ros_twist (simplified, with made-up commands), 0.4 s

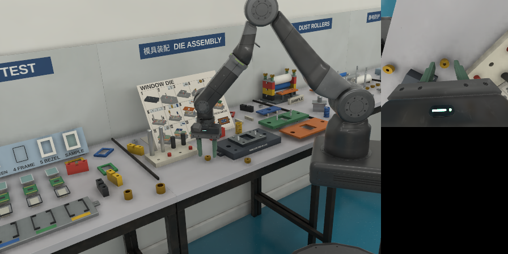R 556 77 29, 0 0 -100, 100 8 0, 47. Base. Camera 127 1200 600, 38 -86 -35, -92 -38 -7

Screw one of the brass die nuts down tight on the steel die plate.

twist: {linear: {x: 0.000, y: 0.000, z: -0.030}, angular: {x: 0.00, y: 0.00, z: 0.00}}
gripper: {position: 0.047}
cmd_vel: {linear: {x: 0.000, y: 0.000}, angular: {z: 0.000}}
